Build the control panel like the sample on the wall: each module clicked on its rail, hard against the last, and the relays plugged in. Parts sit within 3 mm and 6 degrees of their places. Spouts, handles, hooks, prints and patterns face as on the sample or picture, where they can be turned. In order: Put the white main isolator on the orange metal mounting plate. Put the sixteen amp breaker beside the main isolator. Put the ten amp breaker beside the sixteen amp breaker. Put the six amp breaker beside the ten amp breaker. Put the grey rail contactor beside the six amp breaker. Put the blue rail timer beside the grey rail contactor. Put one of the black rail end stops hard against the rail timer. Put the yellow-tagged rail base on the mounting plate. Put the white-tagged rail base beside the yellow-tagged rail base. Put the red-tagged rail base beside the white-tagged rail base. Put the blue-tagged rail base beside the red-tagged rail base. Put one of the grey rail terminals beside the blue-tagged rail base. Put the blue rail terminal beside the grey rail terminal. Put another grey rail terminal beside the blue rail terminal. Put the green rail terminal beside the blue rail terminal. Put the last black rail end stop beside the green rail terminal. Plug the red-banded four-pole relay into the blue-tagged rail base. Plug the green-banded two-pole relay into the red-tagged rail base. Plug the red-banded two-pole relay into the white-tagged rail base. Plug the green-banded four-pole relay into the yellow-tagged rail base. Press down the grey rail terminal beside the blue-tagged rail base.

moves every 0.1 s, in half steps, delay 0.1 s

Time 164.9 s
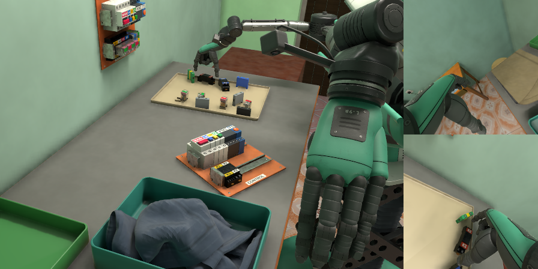C530 R512648624500600499416501555056t515498624i515594625m506544574r490540566l478539559e617595614 L536577334500600500534501594096t515512623i521394624m504394625r487393622l472396602e615577360

R502530500t500505500i500495500e500504500
R500516500t500505500i500495500
Rt500505500i500495500
Rt500501500i500495500
Rt500503500
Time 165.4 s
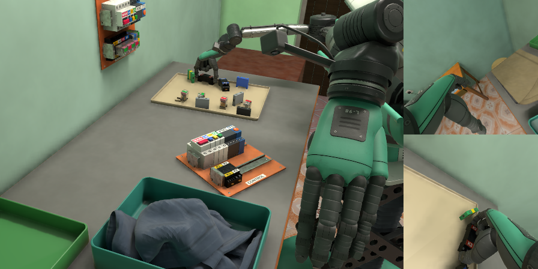C530 R512653624500600500416500554047t515504624i515588625m506544574r490540566l478539559e617595614 L536576334500600500534501594096t515512623i521394624m504394625r487393622l472396602e615577360

Rt500508500i501491500m500500498r500501498l501501498
Rt500515500i501487500m500500497r500500497
R500496500m500500497l501501497
R500482500t501515500i501486500m500500497r500500497
R500464500m500500497r500500497l501500498
R500436498m500500497l500500498
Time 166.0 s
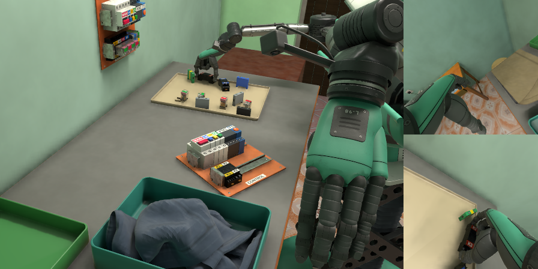C530 R512649625500600500416500554045t515505624i515587625m506544570r490540562l479540556e618595614 L536576334500600499534501594096t515512623i521394624m504394625r487393622l472396602e615577360

R501414494m500500497r500500497l500500498
R505402470500502500500
R510406439500504500500m500500497r500501497l500501498
R511430407500506500500
R512460384500506498500m500500497r500501498l500501498
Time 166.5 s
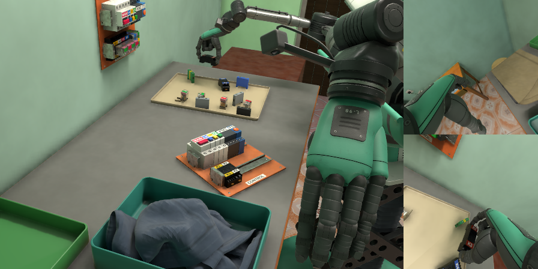C530 R514627612500600500417500556045t515505624i515587625m507544565r490541558l479540553e617593614 L536576334500600499534501594096t515512623i521394624m504394625r487393622l472396602e615577360

R514484373500508498500
R514496371500508500500
R514502371500508500500m500501499r499501499l500501499
R517502369498508498500
R517500369498506498500
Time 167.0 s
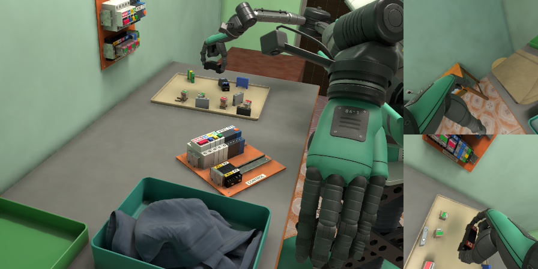C530 R517625578500600501422500562046t515505624i515587625m507545563r490542557l478542551e605588613 L536576334500600499534501594096t515512623i521394624m504394625r487393622l472396602e615577360

R514500371498506500500r500501499e415460474 Le500500502
R514502371498508500500e405452463
R514498373500508500500e399450450
R516500373500506498500e395456435
R514500373498506498500e397458419
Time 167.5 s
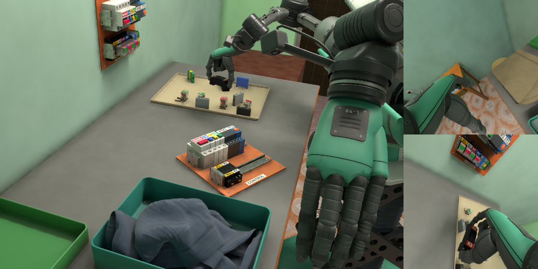C530 R521625543500600501426500567046t515505624i515587625m507545563r490543556l478542551e579577602 L536576334500600499534501594096t515512623i521394624m504394625r487393622l472396602e615577360

R514500371498508500500e401462407
R516498371498508500500e416446394
R516500371498506500500e436422379
R516498373500506500500e452420367
R516498375500508500500e465436361
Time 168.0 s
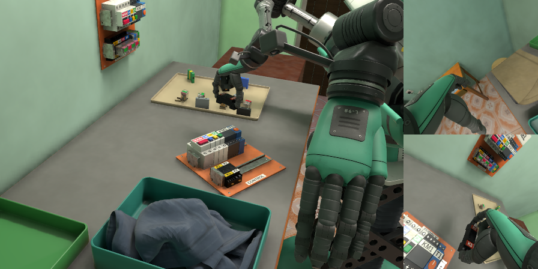C530 R525625508500600501431500572046t515505624i515587625m507545563r490543556l478542551e558560571 L536577334500600499534501594096t515512623i521394624m504394625r487393622l472396602e615578360

R514498373500508500500e475454360
R514504373498506500500e487468362
R516510375498506500500e495486368
R514532383498506500500
R512556399498504500500e482554398
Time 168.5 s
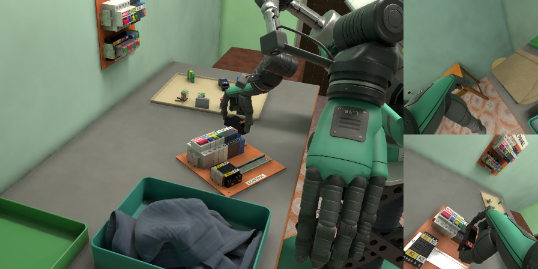C530 R529628475501600501437500577046t515505624i515587625m507545563r490543556l478542551e554555534 L536577334500600499534501594096t515512623i521394624m504394625r487393622l472396602e615578360

R508574436498502500500e471582439
R504582472e469592481
R501572494e476576496
R500548500e487546504
R502522502t502515500e494524501
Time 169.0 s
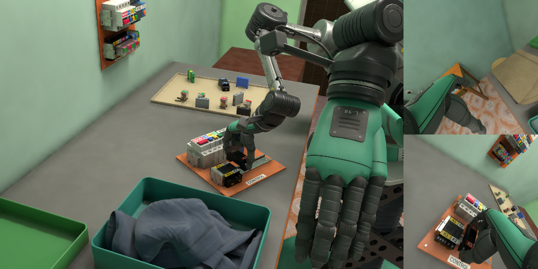C530 R530646466501600500438500578046t515505624i515587625m507545563r490543556l478542551e549573526 L536576334500600499534501594096t515512623i521394624m504394625r487393622l472396602e615577360

R502506500e498508502
Re500500502
hold
hold
R496502497e498512500
R493504495e496520499
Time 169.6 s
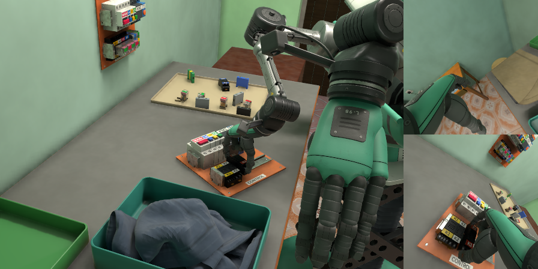C530 R530647466501600500438500578046t516505625i515587626m507545563r490543556l478542551e548575526 L536576334500600500534501594096t515512623i521394624m504394625r487393622l472396602e615577360

R493506495e496522499
R495508495e496522499
R498510498e498518502
R500514500e497520504
R498512500
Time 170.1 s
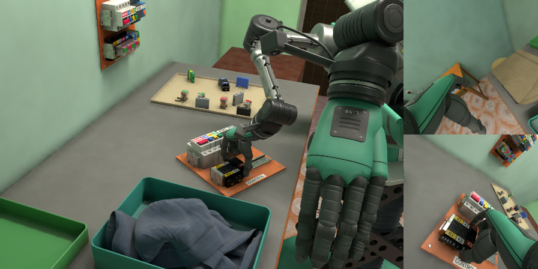C530 R529649465501600501438500578046t515505625i515587625m507545563r490543556l478542551e547581526 L536576334500600499534501594096t515512623i521394624m504394625r487393622l472396602e615577360

R498512500500500498500
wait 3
R500502498t502523498i502477498m500500501r500500501
Rt502533495i503467494
R500504500t502534495
R500506500i504466494m500500499r500501499
R500508500i504467494
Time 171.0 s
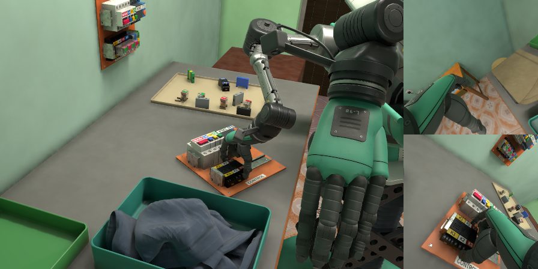C530 R528651465502600501438500578045t515506624i514586625m506545564r490543557l478542551e547582526 L536576334500600500534501594096t515512623i521394624m504394625r487393622l472396602e615577360

R500512500e498520502
R500520498498500500500e497528506
R500526498e498530502
R500530500
R500534500
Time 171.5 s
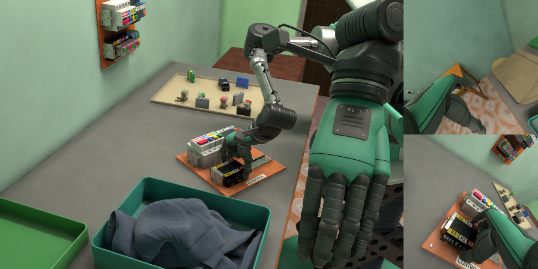C530 R528652465501600500438501578044t514506624i515587625m507545563r490543556l478542551e547586526 L537576334500600499534501594096t515512623i521394624m504394625r487393622l472396602e615577360

hold
R500528500
R500524500
hold
Rt503530496i503470496
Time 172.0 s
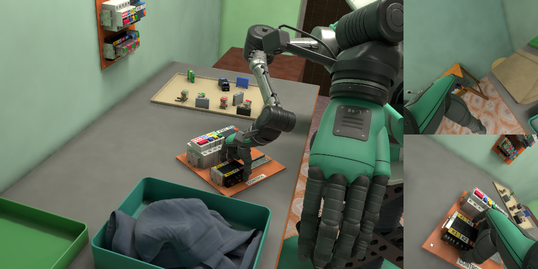C530 R528653465501600500438501578044t514506624i515586625m507545563r490543556l478542551e547587526 L537576334500600499534501594096t515512623i521394624m504394625r487393622l472396602e615577360

R500518500t502522498i502477498
R500514500t502517499i502482499
R500508500t501514500i501486500
R500504500t501511500i501488500
R500500500t501509501i501490501
R500498500t501508501i501491501e501486496
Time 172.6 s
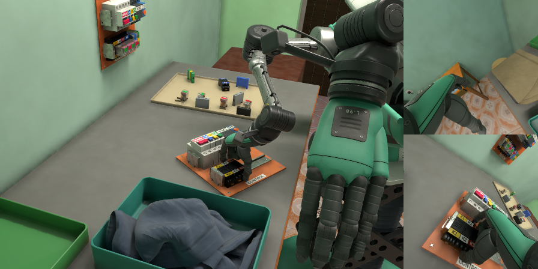C530 R528653465501600500438501578046t514505624i514587625m507545563r490543556l478542551e547587527 L536576334500600500534501594096t515512623i521394624m504394625r487393622l472396602e615578360

R500496500i501492500m500500501r500500501
R500496500t501507500i501493500m500500502r500499501l501499501
R500494500r500499502l501499502
R500494500t501506500m500499502
R500494500i501494500m500499502r500499502l500500502
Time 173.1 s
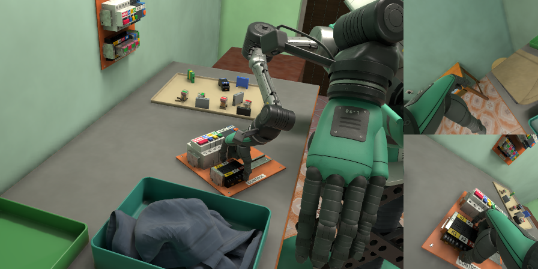C530 R528653465502600500438501578046t514505624i515587625m507545564r490542558l479541552e547585526 L536576334500600500534501594096t515512623i521394624m504394625r487393622l472396602e614578360

hold
Rm500500502
Rt500505500i500494500r500500501
Rt500504500i500496500
R500496500t500501500i500499500m500500499
R502492500t500499500i500501500r500500499
R502482500t500499500i500501500e503478496
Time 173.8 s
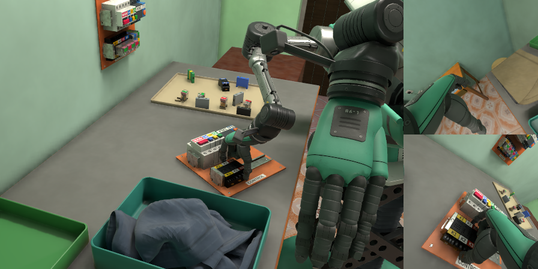C530 R528652465502600500438501578048t514504624i515588625m507544566r490542560l478541554e547584526 L536576334500600500534501594096t515512623i521394624m504394625r487393622l472396602e615578360

R502468500502500500500t500498500i500502500e507458497
R500444500t500497500i500502500e511438496
R501424504t500494500i500507500m500500502r500500502l500499501e514428502
R501408522500502498500t500493500i500508500m500499505r500498503l500500502e519412521
R499402544500504500500m500500506r500498504l500500502e528400541
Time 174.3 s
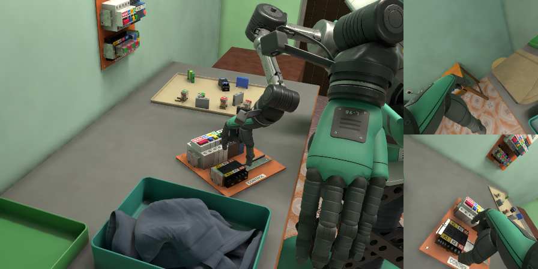C530 R528635466502600500438501579057t514498624i515595625m507544568r490541560l478540555e550567528 L536577334500600500534500594096t515512623i521394624m504394625r487393622l472396602e615577360

R500420577500508500500t501498500m500500505r500498503l500500502e524422569
R502450604500510498500m500500504r500500502e516454594
R500474617502510498500r500500502l500500502e529446598
R501492624502512500500e542444594
R502498626502512500500r500500502e539468599
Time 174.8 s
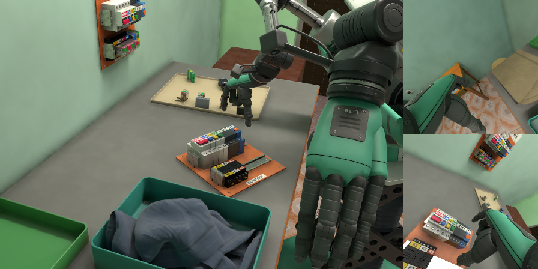C530 R528622493501600500445501583060t515496624i515598625m507543574r490540564l478541557e558549551 L536576334500600500534500594096t515512623i521394624m504394625r487393622l472396602e615578360

R502500626502512498500r500501502l501498502e534494607
R500500626500512498500e538506607
R500502626500512500500e544516606
R501500624502512500500e548528605
R501500624502512500500e554542604
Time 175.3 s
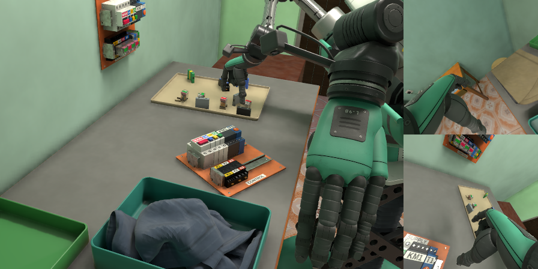C530 R529622526501600499454502589060t515496624i515598625m507543574r490540566l479539559e569551580 L536576334500600500534500594096t515512623i521394624m504394625r487393622l472396602e615578360

R500500626502512500500e563548599
R500500626502512500500e569556592
R501500624502512500500e569574586
R501502624504512501500e569590576
R500500626504512501500e573592562
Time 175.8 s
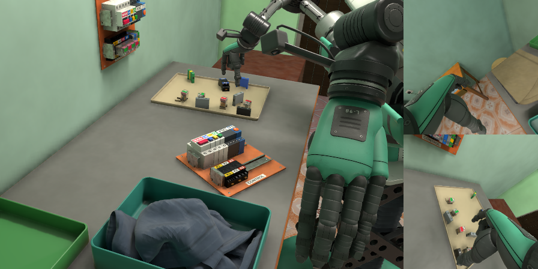C530 R529622559501600498463502593060t515496624i515598625m507543574r490540566l479539559e588569605 L536576334500600500534500594096t515512623i521394624m504394625r487393622l472396602e615577360

R500502628502512500500e575590548
R500500628502512500500
R500502628504512501500
R500504628504514501500
R501514624502514500500
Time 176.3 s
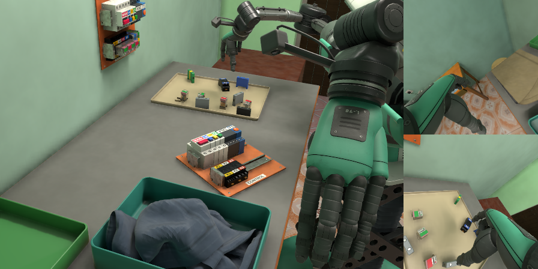C530 R530623592501600498473502596060t515496624i515598625m507543574r490540566l479539559e607590614 L536576334500600500534500594096t515512623i521394624m504394625r487393622l472396602e615578360

R502536614502512500500
R501562597504508501500
R501578561504506501500
R500582526
R501566508
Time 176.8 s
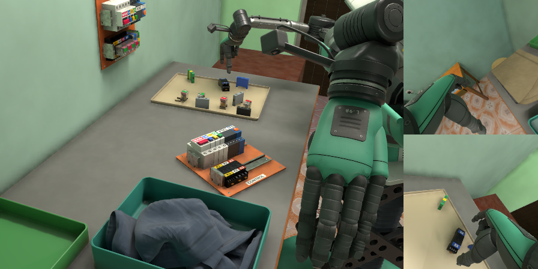C530 R530639612501600499480501598060t515496624i515598625m507543574r490540566l479539560e616597614 L536576334500600500534501594096t515512623i521394624m504394625r487393622l472396602e615578360

R501544504
R502522502
hold
R500500500
hold
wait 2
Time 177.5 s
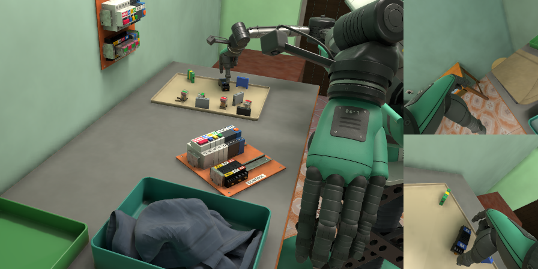C530 R530645613500600500480501598060t515496624i515598625m507543574r490540566l479539559e616597614 L536576334500600500534501594096t515512623i521394624m504394625r487393622l472396602e615578360

R500516498t500505500i500494500
R500532498498498500500
R500538498i500495500
R500532500t500504500i500494500
R500518500t500505500i500494500e496490501
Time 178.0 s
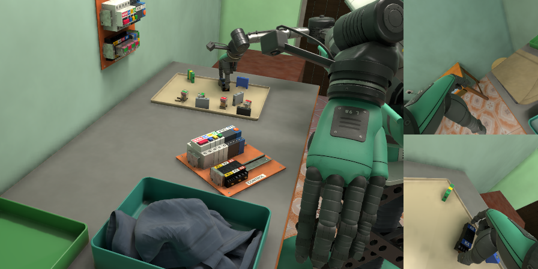C530 R530652612501600499479501598051t515501625i515591625m507543574r490540566l479539559e616597614 L536576334500600500534501594096t515512623i521394624m504394625r487393622l472396602e615578360

Ri500494500
Rt500504500i500499500
Ri501496500r500500499
Rt500508500i501490500m500500498r500500497l500501498
Rt500513500i501485500m500500497l501500497
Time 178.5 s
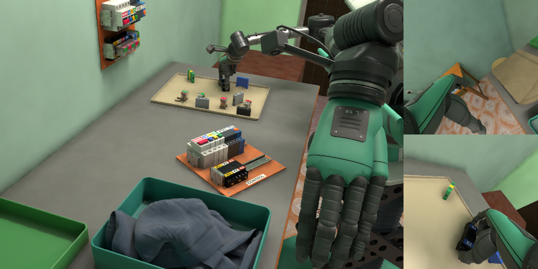C530 R530653612501600499479501598046t515504624i515587625m507543574r490540565l479539559e616596614 L536576334500600500534501594096t515512623i521394624m504394625r487393622l472396602e615578360

R500496500m500500497r500500497
R500482500t501515500i501485500m500500497r500500497l501500497
R500464500m500500497
R500438500m500500497r500500497l500500498
R503418494m500500497r500500497l500500498
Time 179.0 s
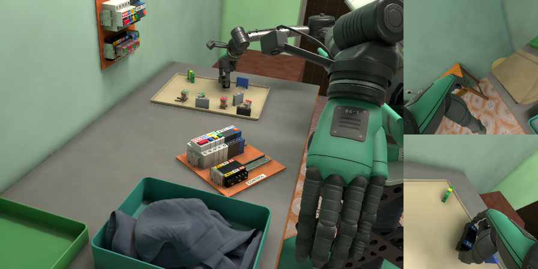C530 R530646612500600499479501598045t515504624i515586626m507543569r491540561l479539555e616596614 L536576334500600499534501594096t515512623i521394624m504394625r487393622l472396602e615578360

R503404470500498500500
R503404442500496500500m500500497r499501497l500501498
R504430412502492498500
R506460387500488498500i500486499m500500497l500501498
R505482377500488500500
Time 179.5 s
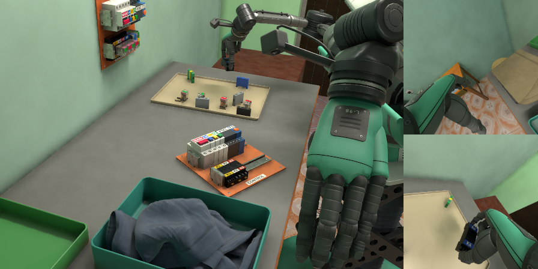C530 R531625594500600499473501596045t515504624i515586626m507543565r490541558l479540552e609590614 L536576334500600499534501594096t515512623i521394624m504394625r487393622l472396602e615578360

R506496373500488500500m500501498r500501499l500501499
R506502371498488498500e424452480
R504500371498488498500e416444469 Le500504500
R506500371498488500500m500501499r500501499l500501500e412440458
R506502371498488500500e409446447
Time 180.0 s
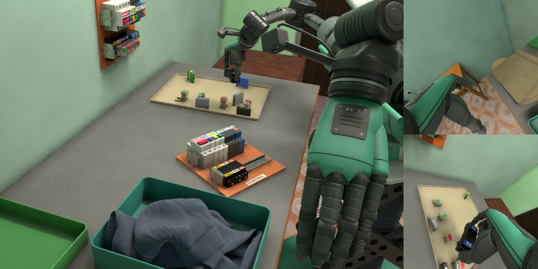C530 R532625560501600500463500593046t515504624i514586625m507544563r490542557l478541551e588578607 L536577334500600500534500594096t515512623i521394624m504394625r487393622l472396602e614578360

R504500369498486500500e412426429
R506502371498486498500e419414412
R506500373498488500500e429412398
R506500371498488500500e439420387
R506500373498488500500e448436380
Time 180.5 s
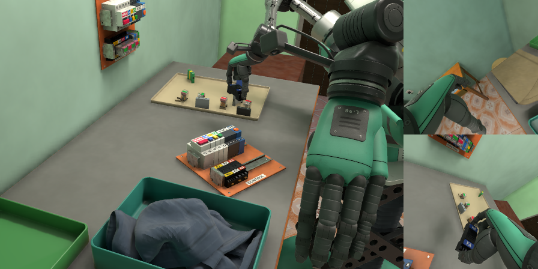C530 R533624526501600500452500588046t515504624i514586625m507545562r490542556l478542551e567557582 L536576334500600499534501594096t515512623i521394624m504394625r487393622l472396602e614578360

R506500373498488500500e452462383
R506500371498488500500e462470381
R506502371498488500500e476470373
R504504371498488500500e483482378
R504510373498488500500e484502384
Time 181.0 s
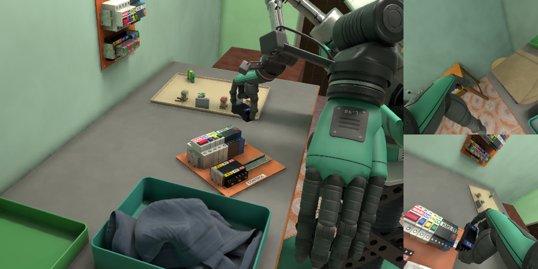C530 R535624492501600500443500582046t515504624i514586625m507545562r490542556l478542551e559548549 L536576334500600499534501594096t515512623i521394624m504394625r487393622l472396602e614578360

R506536384498488500500e483522392
R504560399496490499500e483536402
R502578436496494499500e478552434
R500584472e477554464
R501570494e483544481
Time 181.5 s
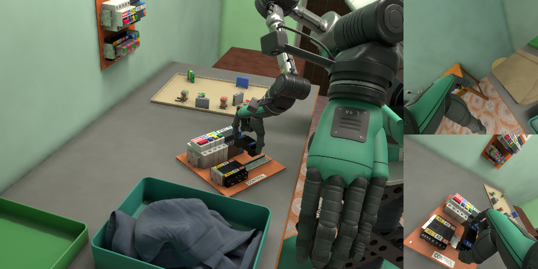C530 R536641471502600500438501578046t515504624i514586625m507545562r490542556l478542551e553558528 L536577334500600500534500594096t515512623i521394624m504394625r487393622l472396602e614578360

R500546500e486532496
R502524500e490524500
R500506500
hold
hold
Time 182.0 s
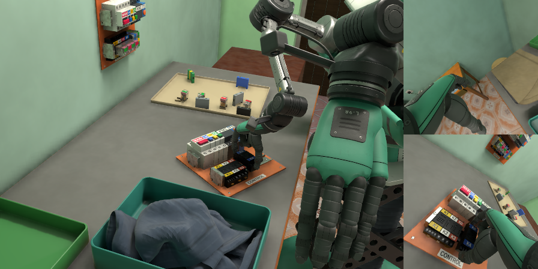C530 R536647471501600499438501578046t515504624i514586625m507545562r490542556l478542551e551563527 L536576334500600500534500594096t515512623i521394624m504394625r487393622l472396602e614578360

Rt500515500r500501500
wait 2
R497502495500498502500
R491506493e493518495
R491506493e490528500
R493508495e492524499
R496510497e494520501
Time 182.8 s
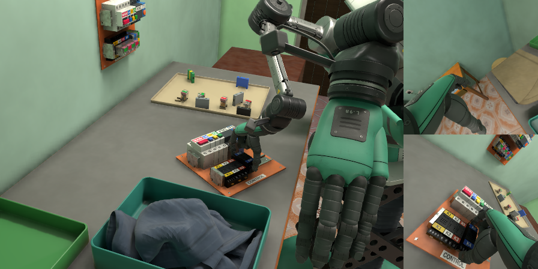C530 R534648469500600499437501578046t515504624i514586625m507545562r490543556l478542551e550567527 L536577334500600500534500594096t515512623i521394624m504394625r487393622l472396602e614578360

R500512498e494520501
R500514500e494520499
R500512500
hold
hold
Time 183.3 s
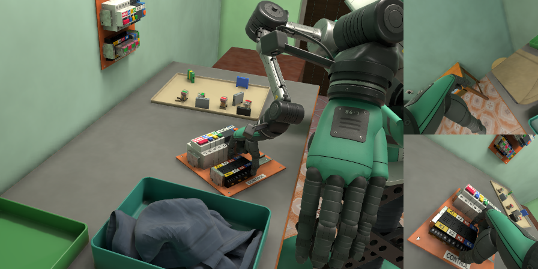C530 R534651469500600499437501578046t514504624i514586625m507545562r490543556l478542551e549571527 L536577334500600500534500594096t515512623i521394624m504394625r487393622l472396602e614578360

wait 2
Rt500518499i502482499m500500501
R500502500t501529497i503472496
R500504500t502534495i504467494
R500506500t502534495
R500508500i504467494
R500514500
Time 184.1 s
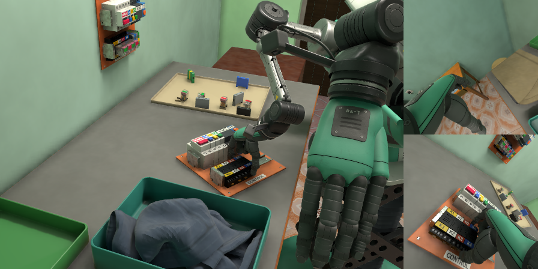C530 R534651469500600499437501578045t514505624i514586625m507545563r490543556l478542551e549571527 L536576334500600500534501594096t515512623i521394624m504394625r487393622l472396602e614578360

R500520500
R500526500e494524499
R500530500e492534501
R500534500e492536501
R500530500
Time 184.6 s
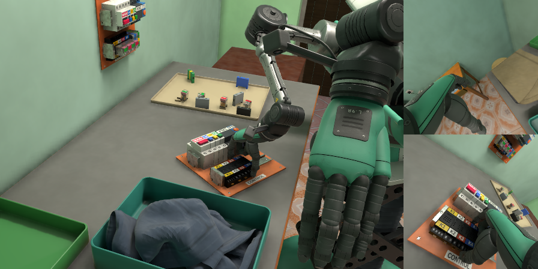C530 R534653469500600499437500578045t514505624i514585625m507545563r490543556l478542551e548575527 L537576334500600499534501594096t515512623i521394624m504394625r487393622l472396602e614578360

hold
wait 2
R500516500t503530497i503470496m500500499
R500512500t502523499i502477498
R500508500t502518500i502482499
R502504502t502514500i502486499
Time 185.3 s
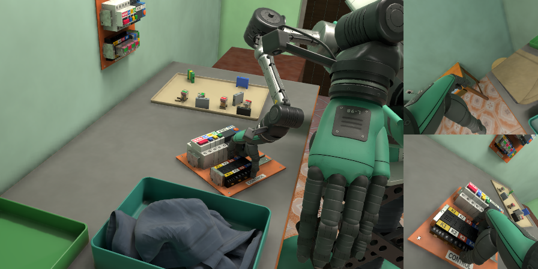C530 R534654469500600499437501578046t513505624i514586625m507545562r490543556l478542551e548576528 L536576334500600500534501594096t515512623i521394624m504394625r487393622l472396602e614578360

R502502500t502512501i502488500
R500500500t501510500i501490500
R500498500t501509500i501492500
R500496500t501508500m500500501
R500494500t500507500i500493500m500500502r500499501l501499501
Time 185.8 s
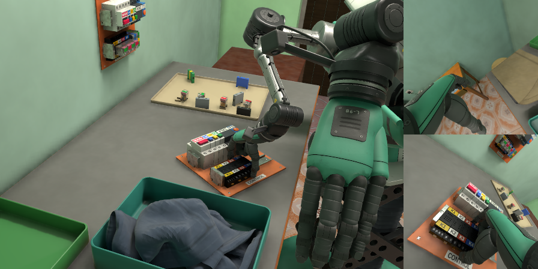C530 R534653469501600499437501578047t514504624i515586625m507545562r490543556l478542551e548575528 L536576334500600500534501594096t515512623i521394624m504394625r487393622l472396602e614578360

R500494500i500494500m500499503
Rr500499502l501499502
Rt501507500m500499502
Rm500500502r500500502
Rl500500501
Rt500507501
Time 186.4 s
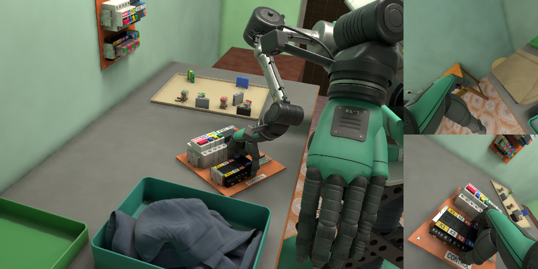C530 R534652469500600499437501578047t514504624i515586625m507544567r490542559l479541554e548575528 L536576334500600500534501594096t515512623i521394624m504394625r487393622l472396602e614578360

R500496500t500508501i501493500
R500494500i501492500m500500499r500500499
Rl500500499
hold
R500498500
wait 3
